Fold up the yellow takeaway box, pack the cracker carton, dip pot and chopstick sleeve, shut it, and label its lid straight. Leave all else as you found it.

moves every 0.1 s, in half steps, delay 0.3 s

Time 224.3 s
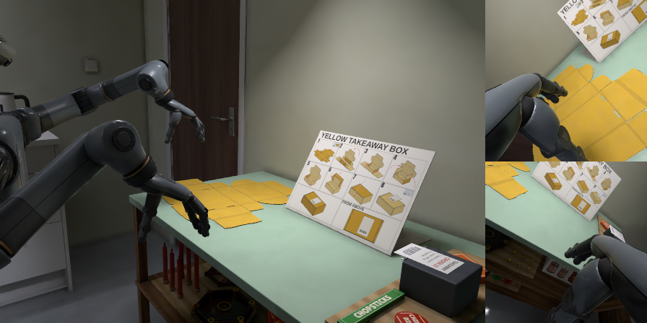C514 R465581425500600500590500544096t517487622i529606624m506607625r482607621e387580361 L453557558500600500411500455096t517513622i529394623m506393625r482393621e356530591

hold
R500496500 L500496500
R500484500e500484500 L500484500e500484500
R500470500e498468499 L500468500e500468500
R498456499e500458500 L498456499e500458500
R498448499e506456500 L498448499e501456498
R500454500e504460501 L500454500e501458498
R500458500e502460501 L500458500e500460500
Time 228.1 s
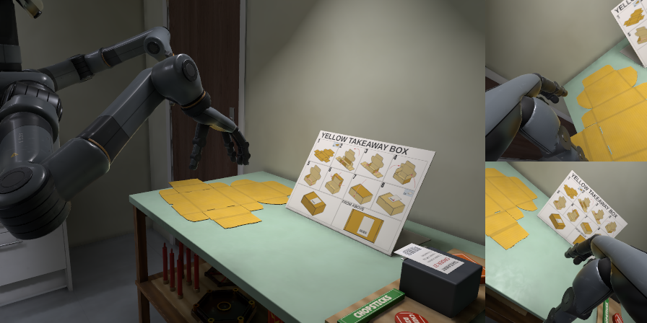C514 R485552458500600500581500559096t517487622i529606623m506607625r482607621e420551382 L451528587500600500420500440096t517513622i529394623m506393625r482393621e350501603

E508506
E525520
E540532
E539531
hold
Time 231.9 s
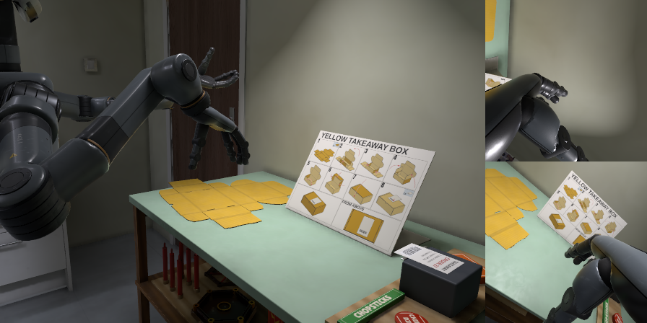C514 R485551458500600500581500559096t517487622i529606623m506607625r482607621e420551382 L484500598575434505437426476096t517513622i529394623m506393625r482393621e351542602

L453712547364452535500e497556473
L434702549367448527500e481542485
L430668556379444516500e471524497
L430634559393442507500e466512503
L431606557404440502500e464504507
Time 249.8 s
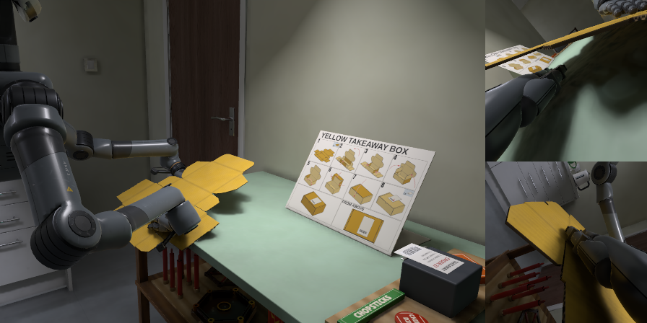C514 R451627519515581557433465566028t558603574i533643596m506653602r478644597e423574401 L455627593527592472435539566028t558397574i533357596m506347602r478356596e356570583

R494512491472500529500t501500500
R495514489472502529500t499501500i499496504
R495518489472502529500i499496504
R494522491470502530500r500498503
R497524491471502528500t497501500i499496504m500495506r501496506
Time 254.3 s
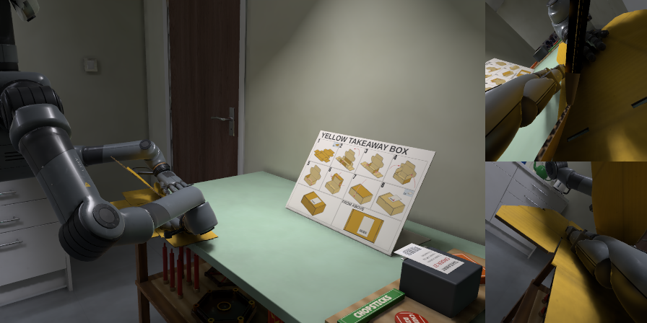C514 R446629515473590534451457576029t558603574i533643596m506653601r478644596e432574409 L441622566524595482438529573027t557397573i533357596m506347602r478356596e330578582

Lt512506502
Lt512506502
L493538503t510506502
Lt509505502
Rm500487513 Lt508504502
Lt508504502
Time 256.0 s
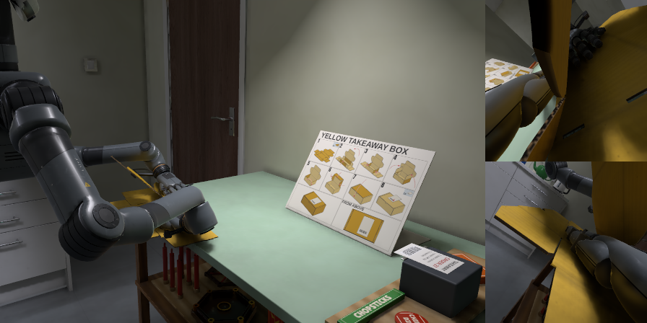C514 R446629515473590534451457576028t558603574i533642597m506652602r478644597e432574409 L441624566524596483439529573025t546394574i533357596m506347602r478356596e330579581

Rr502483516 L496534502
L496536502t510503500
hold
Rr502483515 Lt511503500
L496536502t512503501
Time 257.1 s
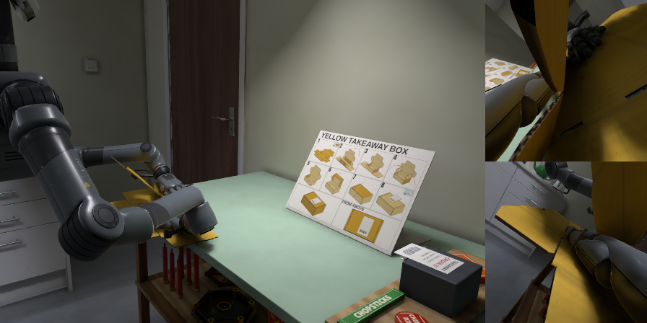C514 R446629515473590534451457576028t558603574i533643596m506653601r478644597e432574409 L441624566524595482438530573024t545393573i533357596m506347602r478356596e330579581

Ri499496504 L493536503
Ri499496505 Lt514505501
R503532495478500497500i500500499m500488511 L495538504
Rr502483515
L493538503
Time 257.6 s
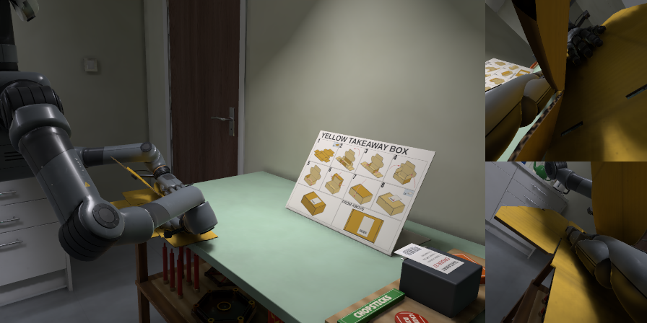C514 R446629515472590534451456576027t558603574i533642598m506652602r478644597e432574409 L441625566524595481438530573025t545394573i533357596m506347602r478356596e330579581

hold
Rm500488511r502483516
Ri500499502 Lt513504501
hold
R502530497i500499502m500487512
Ri500499501r502483516 L496532502512504501500t512504501
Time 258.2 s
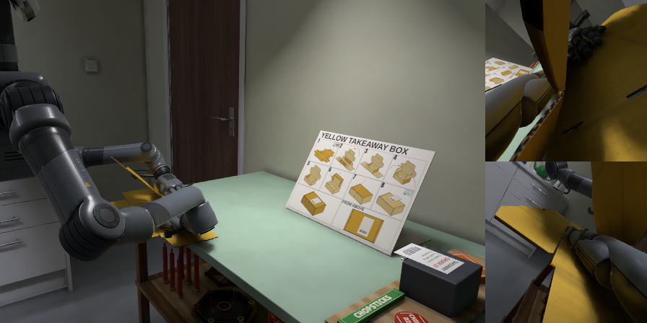C514 R446629515473590534451457576028t558603574i533643596m506653601r478645596e432574409 L441625566524595482438529573025t546394573i533357596m506347602r478356596e331579581

Ri500498501m500487513 L508508498513514499500
Ri500498502r502483515 L523486499511522498500t512503501
Ri500499501 L541480507499516497500
L552484516488508496500
Rr502482516 L551496521485504497500t502501500
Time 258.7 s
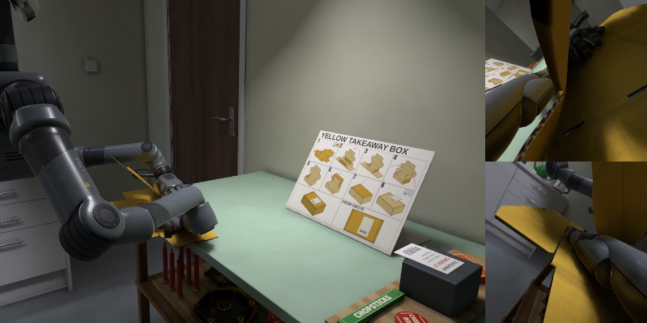C514 R446629515473590534451457576029t558603574i533643596m506653601r478645596e432574409 L442623566523596482442528577026t547395574i533357596m506347602r478356596e335577582

Ri500498502 L542504520488502496500t502500500
L532508517t501500500
L524508514498500499500t501500500
Rr502482516 L520508514498500499500
L519510515498498499500
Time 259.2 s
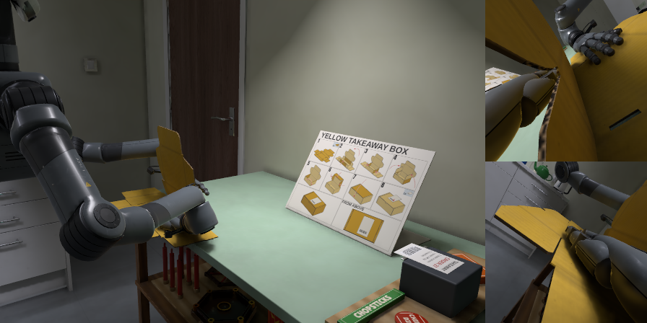C514 R446629515473590534451457576028t558603574i533643596m506653601r478644597e432574409 L453620569524593471448537577028t558397574i533357596m506347602r478356596e349574582

L516514519498496499500
R502526494478502497500 L508512527500496500500
R500514490477506494500 L486498551503494502500
R497500486475510490500 L460486575507490505500
R497490483476512488500i500499502e512466469 L446480585507488507500
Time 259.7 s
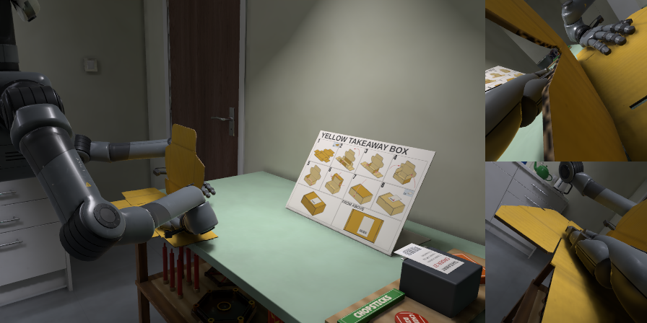C514 R446629515473590534451457576028t558603574i533643596m506653601r478644597e432574409 L457622573525592470447539576028t558397574i533357596m506347602r478356596e353573581

R498488482481512489500i500501499m500490510 L446480582507490507500
R501496484m500491508r502486511 L448482578507492505500
R504506488490504498500m500492507r501490508 L446486577505494503500
Rm500494505r501492506 L444488581502494504500
Rm500495504r501493505 L444490585501494503500e471476524
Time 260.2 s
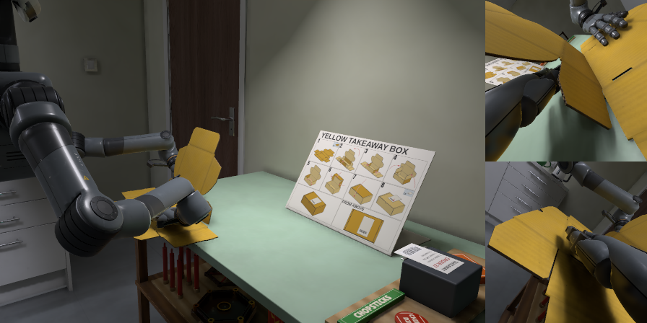C514 R445625513481594528455467583025t558603574i533642598m506647608r479637605e433568402 L446618593523595478439532573028t558397574i533357596m506347602r478356596e342570588

Rm500496503r501494504 L440492587
Rm500497503r501495504 L438492586500496500500
R503510495m500498503r501495504 L439492577500496500500
Rm500499502 L437494563500496500500
Rm500499501r501495504 L430494542502496501500
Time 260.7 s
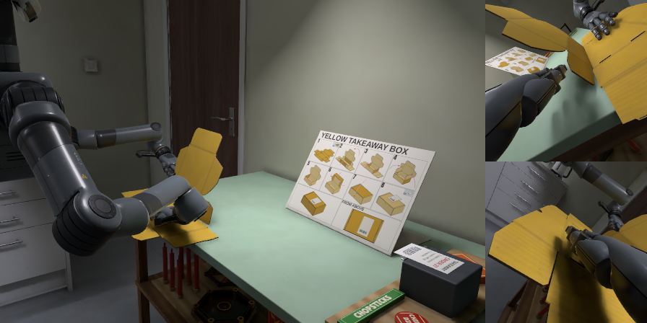C514 R445625513482595527455468583025t558603574i533642597m506647608r479637604e433568402 L428614618523595480435530570028t558397574i533357596m506347602r478356596e334565594

Rm500500499r501496503 L422494521501496503500
Rm500501498r500497503 L409494508499494502500
Rr500499502 L397494494500494500500e395494486
Rm500502497r500500501 L387494478500494500500e379488478
Rm500502497r500500501 L392496469499494502500e387484470
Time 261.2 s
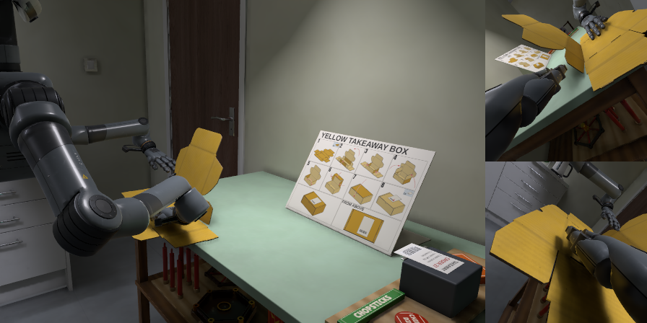C514 R445625512482595527455468583026t558603574i533642597m506648607r479638603e433568402 L410612627524595481432530567028t558397574i533357596m506347602r478356596e320563595

Rm500502496 L435498477
Rm500502496r500500499 L480500494
Rm500503495r500501498
Rm500503495
Rm500503494r500502498
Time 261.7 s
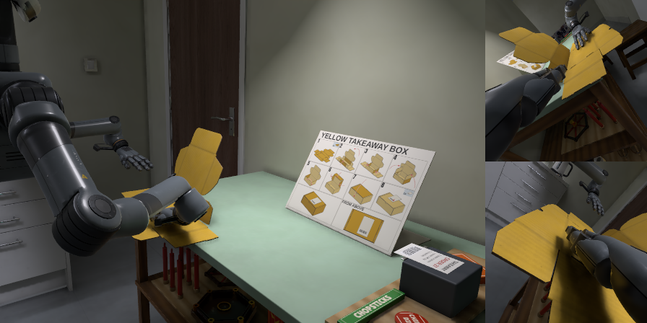C514 R445625512482595526456468584026t558603574i533642597m506650606r479641602e433568402 L387610623525595483429530564028t558397574i533357596m506347602r478356596e297560589

Rm500503493r500502498
R500502500m500504493r500502498 L500502500
Rm500501500r500501498
Rm500498504
Rm500497504
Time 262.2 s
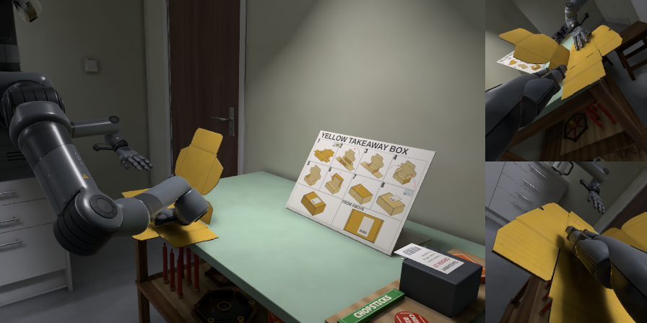C514 R445626512482595525456470584029t558603574i533642597m506654598r478644597e433568402 L387611623524595482429530564028t558397574i533357596m506347602r478356596e298560589

Rr500500501
Rm500499501r500500501
Rm500500501 B495500500
Rm500499502 B482500500
Rm500499501r500501499 B466500498
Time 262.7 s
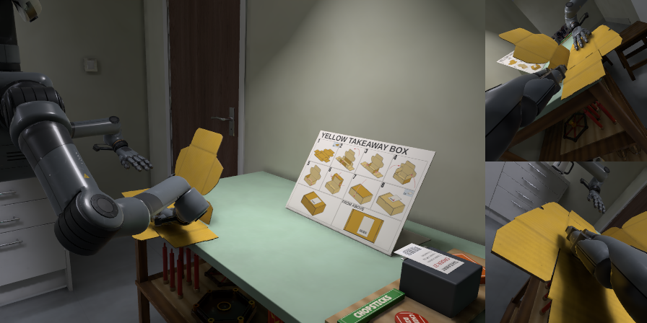C514 R445626512482595524455470584028t558603574i533642597m506653601r478645596e433568402 L387611623524595482429530564028t558397574i533357596m506347602r478356596e298560589

B455501494
Rm500498502r500499501 B452501492
Rr500500499 B457501494
Rm500500501r500500499 B468501495
Rm500501500r500499500 B485501496
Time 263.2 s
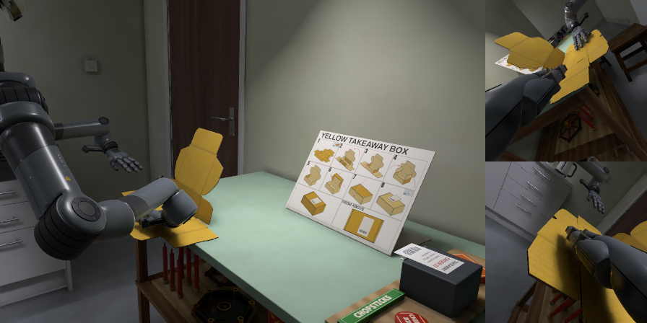C514 R430626502482595524455470584028t558603574i533642597m506653601r478645596e419568392 L371611612525595483429530563028t558397574i533357596m506347602r478356596e283560578

hold
Rm500501499
Rm500501498
Rm500499500r500500501
hold
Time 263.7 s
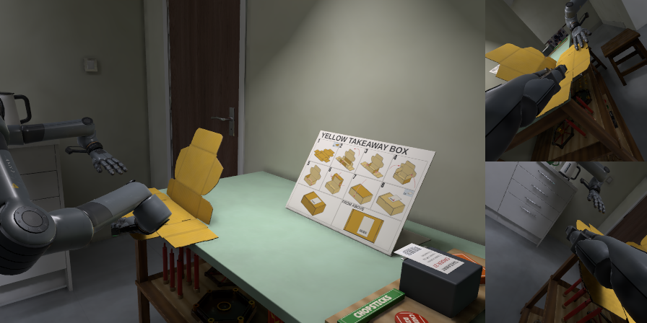C514 R425626496482595524456470585028t558603574i533642597m506654601r478644597e412568386 L367611607524595482429530564028t558397574i533357596m506347602r478356596e278560574

hold
hold
hold
Rm500503496
R504498505m500503495 L496500495 B500500500
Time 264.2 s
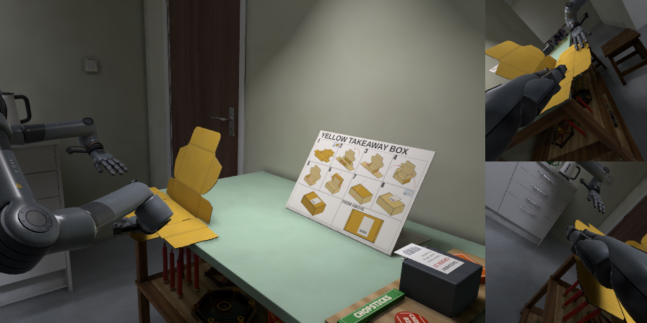C514 R425626496482595524456470584027t558603574i533642597m506651605r478644597e412568387 L366611607524595482429530564028t558397574i533357596m506347602r478356596e277560574

R539496542503504499500m500503495 L477506462495498497500
R578494583507506497500m500503494 L458514424490496493500
R588494595507506497500m500503494 L453522402487496491500
R574494583505506496500m500504494 L462524401487498491500
R554496559m500502497 L476528401488500492500
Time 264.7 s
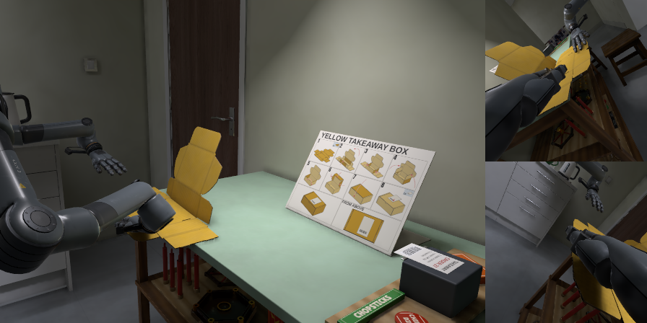C514 R433625505483595527457468585027t558603574i533642597m506651604r478644597e416571395 L362612599527594480429533562028t558397574i533357596m506347602r478356596e270561569

R534500536504504498500 L491532401490500493500e464512451
R519514515 L501540401491500492500e473514455
R507526505m500503496 L507544398491500492500
R500528500m500503496 L516548399491500492500
R498524499498500499500m500501499 L524548402494500491500
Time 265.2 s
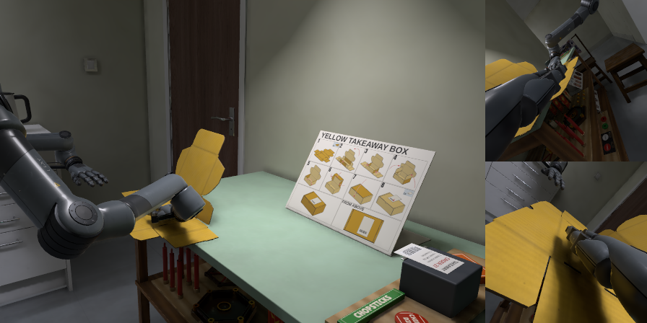C514 R445625519485594531460466585027t558603574i533642597m506651604r478644597e422574410 L357619575533590472431543557028t558397574i533357596m506347602r478356596e257565554

R498520499m500496504 L535548407494500491500
Rm500496504 L545548414491500492500
Rm500497502 L556546419491500492500
Rm500497503 L562540424493500493500
Rm500497503r500497503 L574528435496500495500
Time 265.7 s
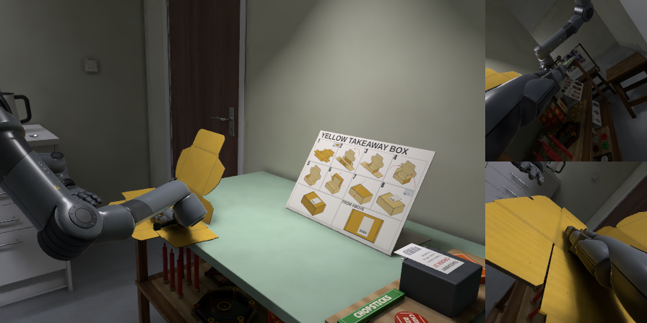C514 R446629520485593534460463584030t558603574i534645594m506655598r478646595e421575411 L365633546541584466435554554028t558397574i533357596m506347602r478356596e258574543

Ri500497504m500495506r500496504 L584516449498500496500e554536503
L561506472
Ri499496505m500494507 L523502492
Ri499495506
Rm500494507r500496505 Lr500500501
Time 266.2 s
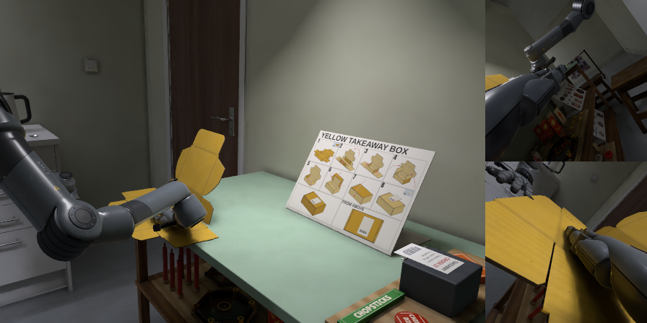C514 R446629520485593534460463584031t558603574i534645594m506655598r478646595e420576411 L383640530545581462438559552028t558397574i533357596m506347602r478356597e270584541

Ri499495506m500495505
Rm500495505r500496505
Ri499495506m500495506 L501502503
Rm500497504 L499502504r500500499
Rm500496505r501496505 L502500504
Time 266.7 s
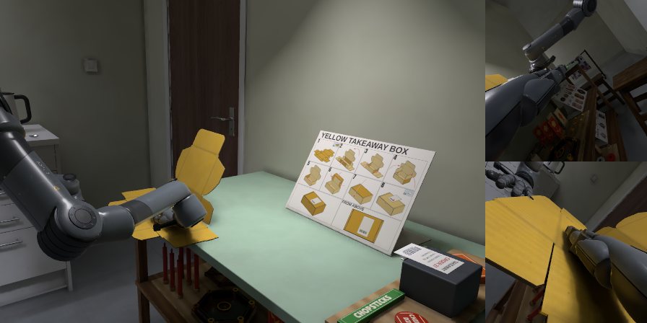C514 R446628520485593534460463584029t558603574i533644595m506654599r478645596e421576411 L384640530545581463438559552028t558397574i533357596m506347602r478356597e270584540

Rm500494507
hold
Rm500494507 Lr500499500
R499518497m500494507r500497504 L507492500
R499524497m500494507 L517478500
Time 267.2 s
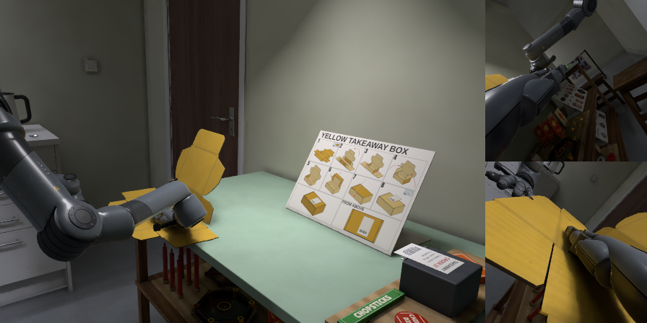C514 R446628520485593534460462584029t558603574i533643596m506654600r478644597e420576411 L384640530545581463438558552028t558397574i533357596m506347602r478356597e270584541

R499526497i499496505m500493508r500497503 L522462500501500503500r500500499
R499526497r500496504 L517448504504500505500
Ri499496505 L512440511505500506500r500497496
Ri499494506r501495505 L517440517505500506500r500498497
Rr500496503 L527446521505500506500
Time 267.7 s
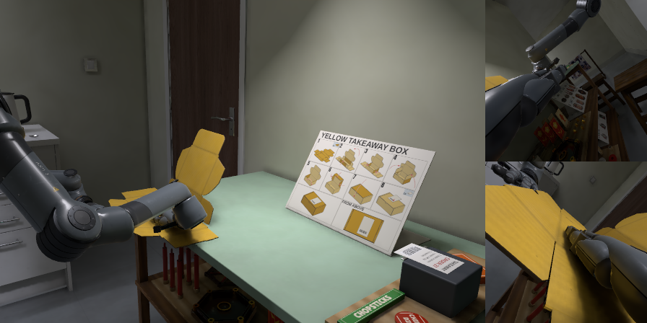C514 R446629520484592536460461583030t558603574i534644595m506654600r478645597e420576411 L387631531543583464436556553028t558397574i533357596m506347602r478358599e270583543

Ri499495505r501495504 L533454526505500506500
R497520493481500504500i499494506r500497503 L533464526504500505500r499494494
R490510490467502516500i499493506m500492508r500497502 L528478519502498504500r499493492
R485500487457504526500i499494506r500497502 L519490515r499493493
R484496489454506531500i499494506m500492508r500497502 L515496513502498501500r499494493
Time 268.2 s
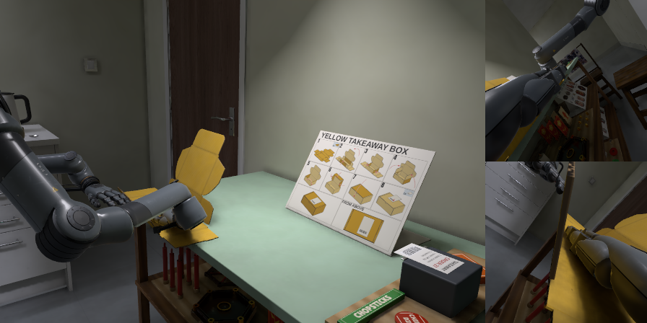C514 R446628520483592535461461583029t558603574i533643596m506654601r478644597e420576412 L393620536537587468433549556028t558397574i533357596m506347602r479360601e274580552

R485496490453506533500r500497501 L515498513501500503500
R487494491454506534500i500502498r500497502e531474529 L515496513499500504500r500499498
R487492494456508533500i501505495r500497501 L515498513499498504500r500500499
R489490495456510533500m500494506r501494505 L515500513501498506500r500496494
R491488496457512534500i500503497r501493508 L514500512500498507500
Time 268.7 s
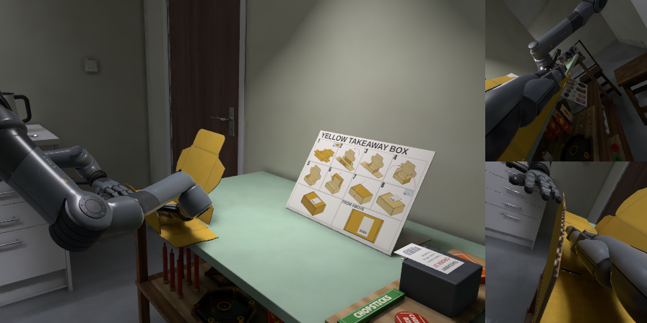C514 R441622517459590511474477594025t558603574i533636602m506652602r478648591e426571416 L396618539535588470432547557028t558397574i533357596m506347602r478356598e278580556

R493488500458512536500i500502498m500495505r501492510 L514502515500498510500
R493486503457514538500r501492511 L517502514500498510500r500496493
R494486505457516538500i500501499r501490512 L517502514499498512500r500500498
R494494505461514531500m500504497r502486515 L522508518499498516500r500500498
R497508501m500506494r501490513 L534518528502498526500r500500497
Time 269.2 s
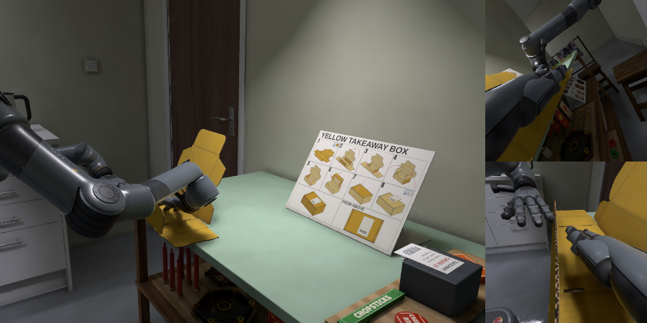C514 R437613518432573493489499599025t558603574i533642597m506647608r477649589e430567422 L400616542529591471429541557028t558397574i533357596m506347602r478356597e283579559

R498518496479504510500r501489513 L536522529502496528500r499496492
Rm500502497r501489513 L522516518r500498494
Rr502487515 L509508508r500498495
Rm500503496r502486515
Rr502486515 Lr500502502
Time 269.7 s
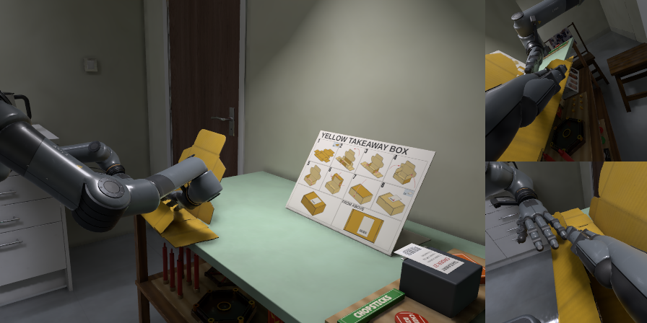C514 R437610519425566492494505600027t558603574i533642596m506650605r478648591e431566423 L405618546516595472423530557028t558397574i533357596m506347602r478351589e293578564

Rr502487515 Lr500502504
Rr502486516 L502508504r500503505
L502514504r500503506
L501520503
Rr502485516 L501522503r501504507
Rr502484516 L501522503r501506508
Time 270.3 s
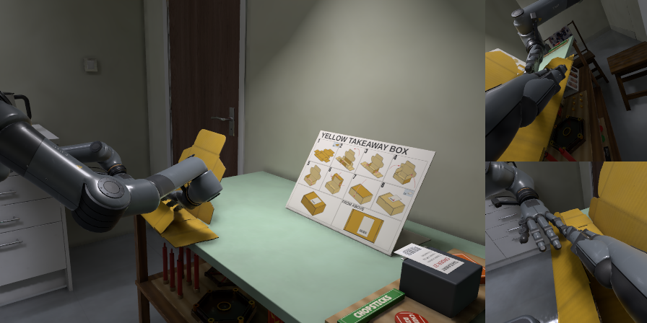C514 R437610519426566492494505600027t558603574i533642596m506650605r478647593e431566423 L406619546516595473423530557028t558397574i533357596m506347602r477351588e294579564

Rr502484516 L501522503r501507510
Rr502483516 L501522503r501508511
Rr502483516 L499524504r501509513
L498524503r501511515
Rr502482517 L498524503r502512517
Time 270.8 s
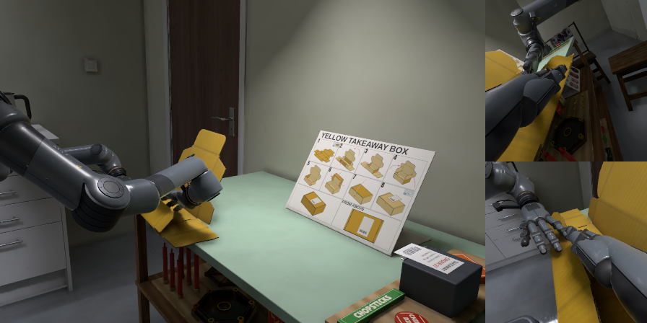C514 R437610519426567493494505600027t558603574i533642596m506650605r478647594e431566423 L406621546518594472424531556028t558397574i533357596m506347602r477348585e293579563

L501526503r502513518
Rr502481518 L501526503r502515519
L498526503r502515520
Rr502480518 L498528503r502517521
Rr502480519 L498530503r502518522
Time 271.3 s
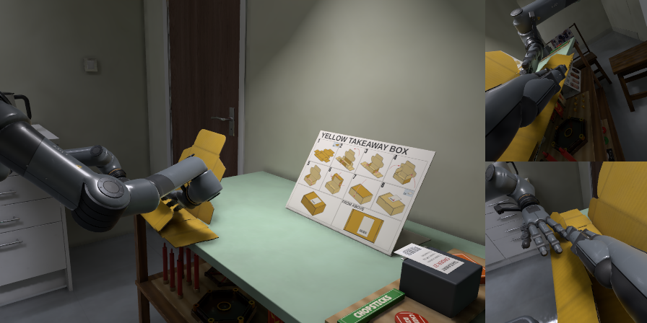C514 R437610519426567493495505600027t558603574i533642596m506650605r478646594e431566423 L406622546520594472424533556028t558397574i533357596m506347602r477347584e293580563

Rr502479519 Lr502520524
L496530502r503522525
Lr503523526
Rr503478519 L495530504r503525527
L495532504r503526528
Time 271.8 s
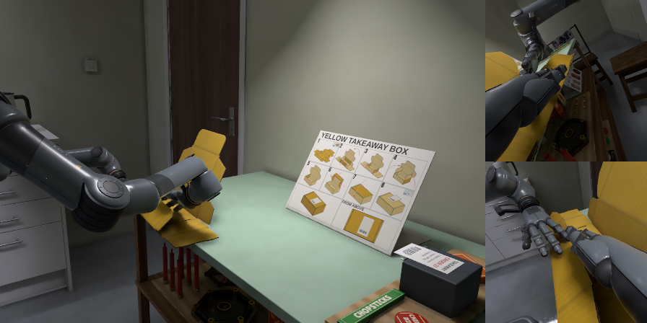C514 R437610519426567493495505600027t558603574i533642596m506650605r478646595e431566423 L406623546522594472425534556028t558397574i533357596m506347602r477347585e293580562

Rr503477520 Lr503528528
Lr503529529
L493534503r504531530
Rr503477520 Lr504532530
Rr503476520 Lr504533530
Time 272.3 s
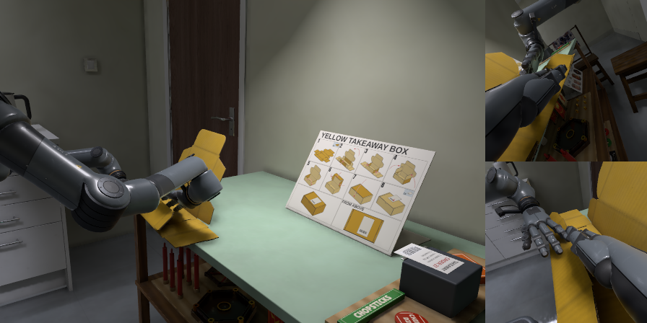C514 R437610519426567493495504600027t558603574i533642596m506650605r478645596e431566424 L407623546523593472425535556028t558397574i533357596m506347602r477348587e293580562

hold
hold
Rr503476520 L491534503
hold
Rr503475520
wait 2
L491534503
hold
Rr503475520
hold
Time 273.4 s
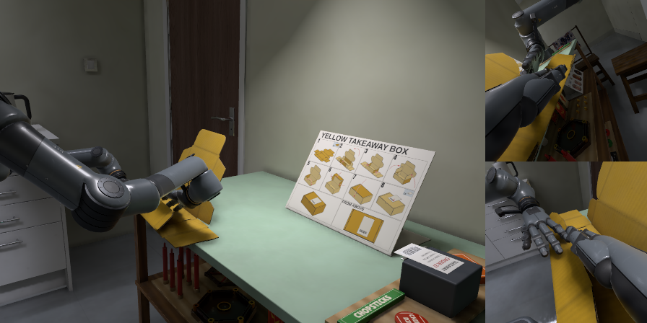C514 R437609520426567493495504600027t558603574i533642596m506650605r478644597e432566424 L407623546523593472425535556028t558397574i533357596m506347602r477350588e293580562

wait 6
Rr503474520
hold
hold
hold
L491534503
hold
hold
Rr503475519
hold
hold
hold
hold
Rr503476519
hold
hold
hold
hold
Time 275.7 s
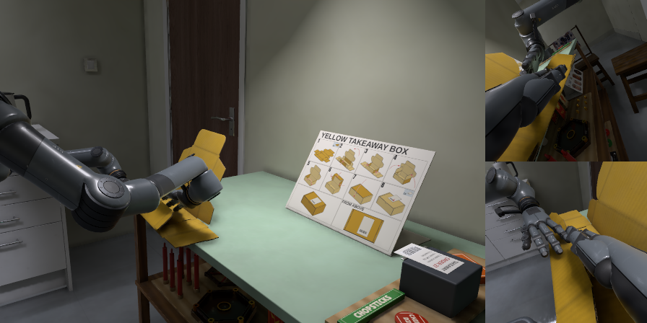C514 R437609520426567494495504600027t558603574i533642596m506650605r478644597e431566424 L407623546523593472425535556028t558397574i533357596m506347602r477350588e293580562

Rr503476519 L491536503
hold
hold
hold
hold
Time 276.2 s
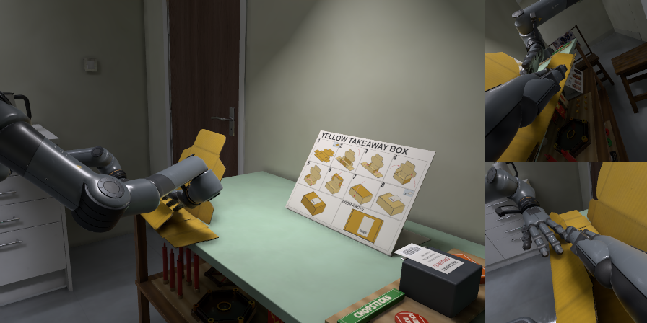C514 R437609520426567493495504600027t558603574i533642596m506650605r478644597e431566424 L407623546522593472425535556028t558397574i533357596m506347602r477350588e293580562

Rr503477519
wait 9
L482510502501502523500
L470490498
Rr503476519 L459492486502502508500r504530526
L455502476499502494500r503526517
L461510475498500489500r502519511
L472512478498500489500r501507504
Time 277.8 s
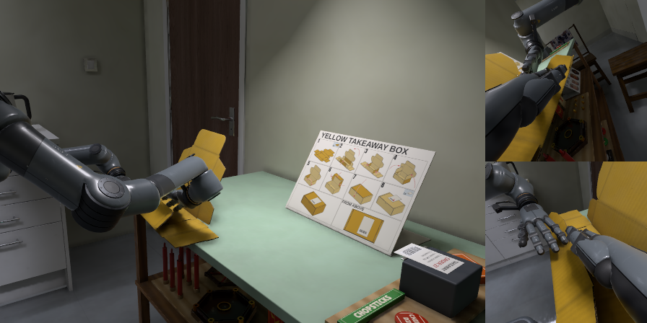C514 R437609519426567493495504600027t558603574i533642596m506650605r478644597e431566423 L403619545519594472424532557028t558397574i533357596m506347602r479365606e289579563

Rr503477518 L478512482497500493500r499491495
L485510487496500495500r498480487
Rr503478518 L486510488498500496500r498479485
L486512488497500498500
L487512491r499491492
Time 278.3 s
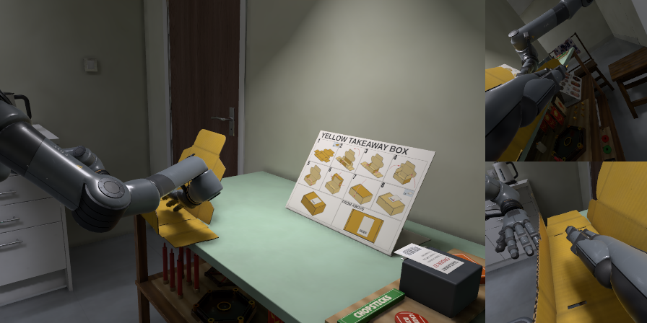C514 R437609520426567494495504600027t558603574i533642596m506650605r478643598e431566423 L395621540529591471429541557028t558397574i533357596m506347602r481379616e278579557

L488512492498500499500r499494494
Rr503478518 L493508495r499495495
Lr500497497
Lr500498498
Rr503479517
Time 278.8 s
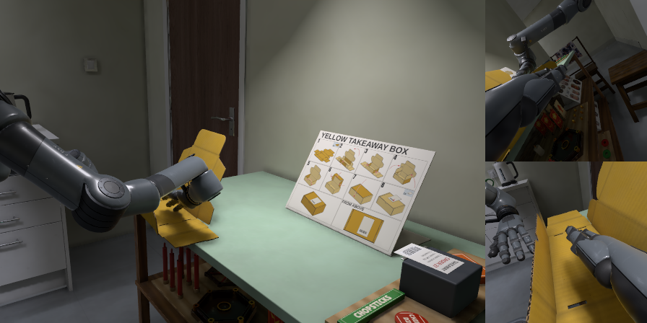C514 R437609520426567494495504600027t558603574i533642596m506650605r478644598e431566423 L391623537531590469430544556028t558397574i533357596m506347602r478358599e275579554

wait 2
L503502499
hold
L504504501
hold
Rr503480517
hold
R497528483485492497500 L491492516502502501500
